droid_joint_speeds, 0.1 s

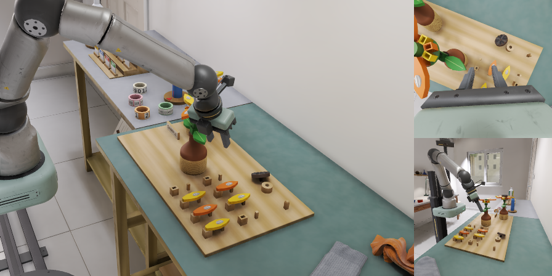R joints 75 34 48 101 -3 42 -60, 521 -278 179, 38 20 -90, 46 -89 0, 40. Torso joints 468. Base. Camera -49 -1157 816, 44 73 -52, 87 -49 5

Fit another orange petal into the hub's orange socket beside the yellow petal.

[0.12, 0.12, -0.08, 0.35, 0.20, -0.81, 0.21, 0.64, 0.000, 0.000, 0.000, 0.00]
